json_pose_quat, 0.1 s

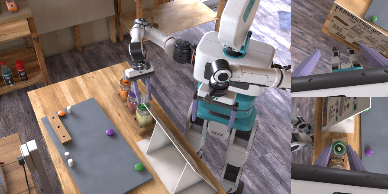R 254 -356 190, 24 25 -94, 74 -68 1, 48. L 440 18 375, 0 0 -100, 0 -100 0, 128. Base. Camera 1362 165 1374, -66 -30 -69, -41 91 -1
{"right": {"position": [0.254, -0.356, 0.190], "rotation": [0.068, -0.901, -0.397, -0.161], "gripper": 0.048}, "left": {"position": [0.440, 0.018, 0.375], "rotation": [0.000, 1.000, 0.001, 0.001], "gripper": 0.128}, "base": [0.000, 0.000, 0.000]}

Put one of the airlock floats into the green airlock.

{"right": {"position": [0.254, -0.356, 0.212]}}
